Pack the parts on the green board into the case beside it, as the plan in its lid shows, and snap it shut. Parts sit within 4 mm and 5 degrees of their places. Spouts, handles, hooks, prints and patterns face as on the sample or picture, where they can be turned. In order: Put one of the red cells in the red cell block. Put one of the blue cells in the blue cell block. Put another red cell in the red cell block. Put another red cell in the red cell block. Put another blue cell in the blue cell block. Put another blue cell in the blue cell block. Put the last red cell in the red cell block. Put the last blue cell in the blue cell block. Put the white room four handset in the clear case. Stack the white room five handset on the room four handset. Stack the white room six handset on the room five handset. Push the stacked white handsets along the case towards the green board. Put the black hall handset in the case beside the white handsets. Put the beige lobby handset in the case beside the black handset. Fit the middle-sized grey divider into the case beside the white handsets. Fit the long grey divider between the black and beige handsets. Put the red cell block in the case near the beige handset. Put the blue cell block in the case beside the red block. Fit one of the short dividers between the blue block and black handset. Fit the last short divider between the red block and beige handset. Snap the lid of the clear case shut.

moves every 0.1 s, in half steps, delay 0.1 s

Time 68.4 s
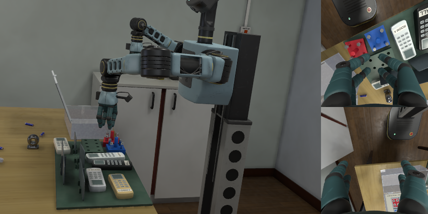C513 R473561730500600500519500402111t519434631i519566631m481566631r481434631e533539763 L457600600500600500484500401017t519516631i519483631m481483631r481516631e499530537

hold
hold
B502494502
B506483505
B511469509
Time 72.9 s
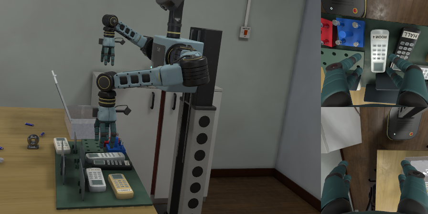C513 R432561767500600500529500404111t519434631i519566631m481566631r481434631e489539807 L460612574500600500537500407057t519537631i519464631m481463631r481537631e532536557

hold
hold
hold
L502500500
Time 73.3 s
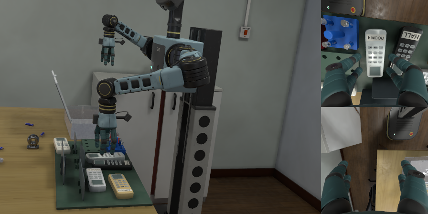C513 R432561767500600500529500404111t519434631i519566631m481566631r481434631e489539807 L460615572500600500537500407057t519537631i519464631m481463631r481537631e532536557

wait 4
L500500502
hold
hold
hold
L502514502
L502530502500500502500
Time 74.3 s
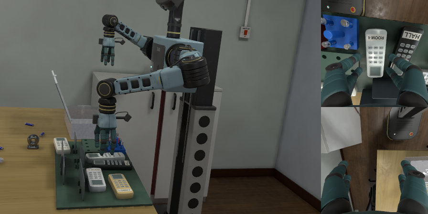C513 R432561767500600500529500404111t519434631i519566631m481566631r481434631e489539807 L460615573500600500537500407057t519537631i519464631m481463631r481537631e531536557

L502542500e486500498
L502542500
L502530500
hold
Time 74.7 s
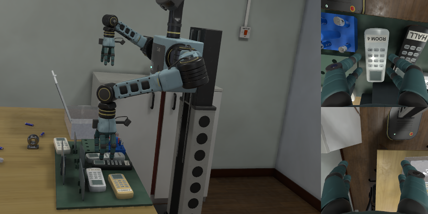C513 R432561767500600500529500404111t519434631i519566631m481566631r481434631e489538807 L460621573500600500537500407057t519537631i519464631m481463631r481537631e529537557

hold
L502502500
hold
hold
Lt500488500i500511500m500511500r500489500
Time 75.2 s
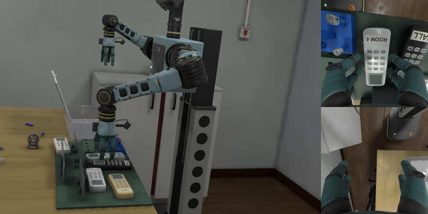C513 R432561768500600500529500404111t519434631i519566631m481566631r481434631e489539807 L460622573500600500537500407057t519537631i519464631m481463631r481537631e529537557

Lt500495500i500507499m500507499r500493499
Lt500489498i500517497m500517497r500483497
Lt500484496i500526493m500525493r500475493
L502486500t500483495i500527492m500526492r500473491
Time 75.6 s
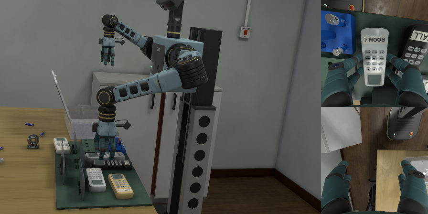C513 R432561767500600500529500404111t519434631i519566631m481566631r481434631e489539807 L460622573500600500537500407044t519530631i519470631m481470631r481531631e529537557

L502464500r500474492
L498434508t500484496
L494406522
L484398550500502500500
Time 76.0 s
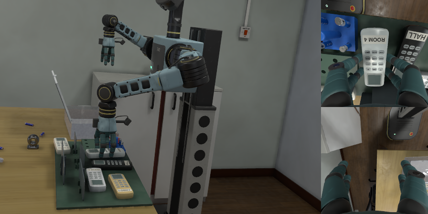C513 R432561767500600500529500404111t519434631i519566631m481566631r481434631e489538807 L460615574499600500537500407044t519530630i519470631m481470631r481530631e531536557

L471406584
L459430616
L449456640500502500500e396478509
L445476656502504500500
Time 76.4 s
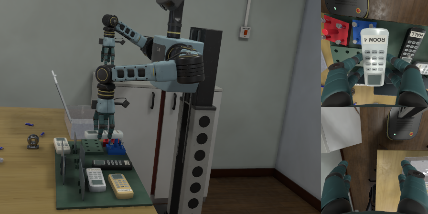C513 R432561767500600500529500404111t519434631i519566631m481566631r481434631e489538807 L454603588499600500536500407044t519530630i519470631m481470631r481530631e523533557

L443488662
L445496666
L445500668502502500500
L443500670e351490577
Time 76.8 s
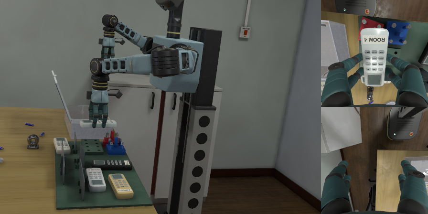C513 R432561768500600500529500404111t519434631i519566631m481566631r481434631e489539807 L445601612500600500535500406044t519530630i519470631m481470631r481530631e502531563

L443500668502502502500e357492591
L445500662502504502500e371498597
L449500650e389504599
L459506624
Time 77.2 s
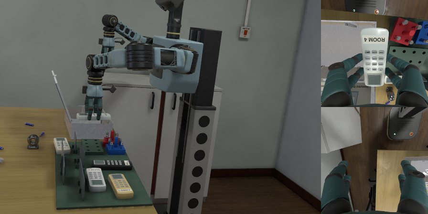C513 R432561768500600500529500404111t519434631i519566631m481566631r481434631e489539807 L436601637500600499533499406044t519530630i519470631m481470631r481530631e481530576

L471518592
L482520558
L490516530
hold
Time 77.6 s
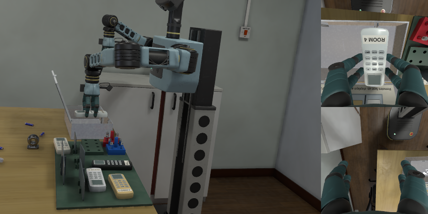C513 R432561768500600500529500404111t519434631i519566631m481566631r481434631e489539807 L433604649500600500533500406044t519530630i519470631m481470631r481530631e473532585

hold
hold
hold
L502508496500502502500
L502518494
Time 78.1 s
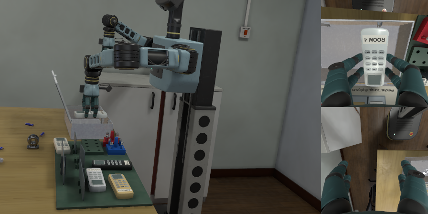C513 R432561768500600500529500404111t519434631i519566631m481566631r481434631e489539807 L432605649499600500533501405044t519530630i519470631m481470631r481530631e473532586

L502536494
L502550496
L502562498
L502568500
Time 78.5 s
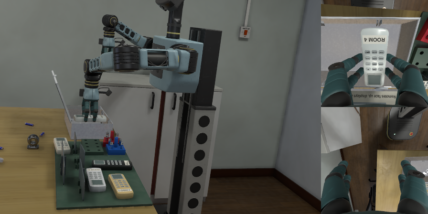C513 R432561768500600500529500404111t519434631i519566631m481566631r481434631e489539807 L432611648499600500532500405044t519530630i519470631m481470631r481530631e473536586

L502564500
L502558500
L502544498
L502534498
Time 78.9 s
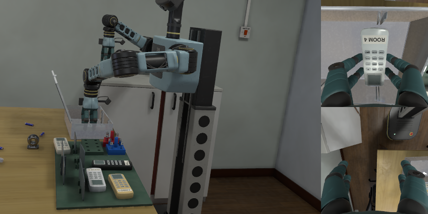C513 R432561768500600500529500404111t519434631i519566631m481566631r481434631e489539807 L432621649499600500532500405044t519530630i519470631m481470631r481530631e472540588

hold
hold
hold
hold
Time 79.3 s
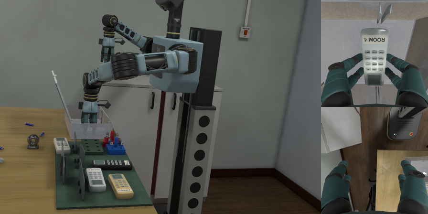C513 R432561768500600500529500404111t519434631i519566631m481566631r481434631e489539807 L432623649499600500532501405044t519530630i519470631m481470631r481530631e472542588

hold
L502500498t500492499i500514497m500513497r500487497
L502502498t500501500i500500501m500501500r500501500
L502500498t500502500i500498500m500498500r500502500
L502496500t500504500i500496500m500496500r500504500
L502476500t500505500i500495499m500494500r500505500
L502450498t500505500i500495500
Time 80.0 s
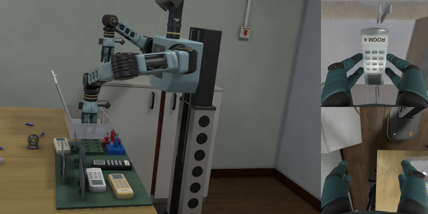C513 R432561768500600500529500404111t519434631i519566631m481566631r481434631e489539807 L432623648499600500532501405051t519534630i519466631m481467631r481534631e472541588

L504414490500502500500t500503500i500497500m500497500
L504392480e514442474
L506392466500506500500t500500501
L506410456500514500500
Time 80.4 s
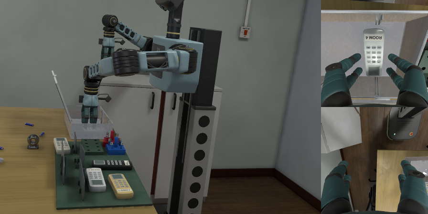C513 R432561768500600500529500404111t519434631i519566631m481566631r481434631e489538807 L432611647498600500531501405058t519537630i519463631m481463631r481537631e474534584

L506434446500534500500
L509454436498556500500
L509468420498574500500
L511480406498584498500
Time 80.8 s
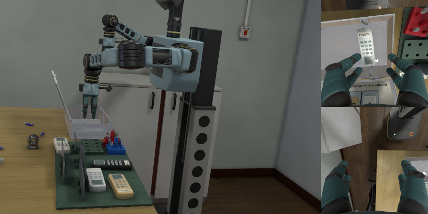C513 R432561768500600500529500404111t519434631i519566631m481566631r481434631e489538807 L433601639498600501514501401058t519537631i519463631m481463631r481537631e480530578

L507488394498590498500
L501494390500592498500
L493498398500590500500
L483498406500586500500
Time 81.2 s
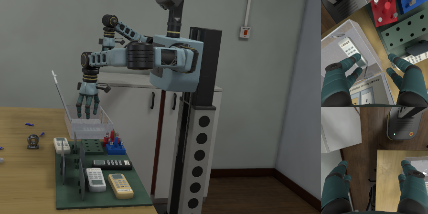C513 R432561768500600500529500404111t519434631i519566631m481566631r481434631e489538807 L433599624499600501468501405058t519537631i519463631m481463631r481537631e489530570

L465500412498584500500
L447500416498586500500
L431504425498588500500
L422508439498586500500
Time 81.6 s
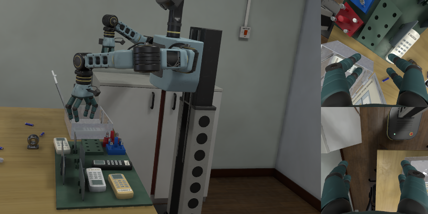C513 R432561768500600500529500404111t519434631i519566631m481566631r481434631e489538807 L428599610500600501430501428058t519537631i519463631m481463631r481537631e491531569

L430514455498574500500
L442524468498558502500
L456544478498538502500
L468566484
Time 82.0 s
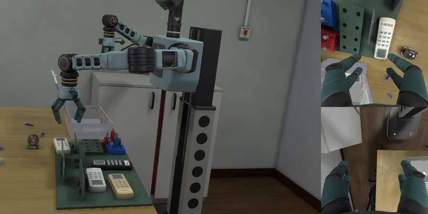C513 R432561768500600500529500404111t519434631i519566631m481566631r481434631e489538807 L417601603501600501409501459058t519537631i519463631m481463631r481537631e485533572

L480576490
L490574494e484524516
L496554498e492514510
Le494508506
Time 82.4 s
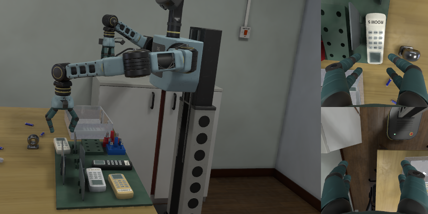C513 R432561768500600500529500404111t519434631i519566631m481566631r481434631e489538807 L414612601501600500406501465058t519537631i519463631m481463631r481537631e482537575

hold
hold
hold
hold
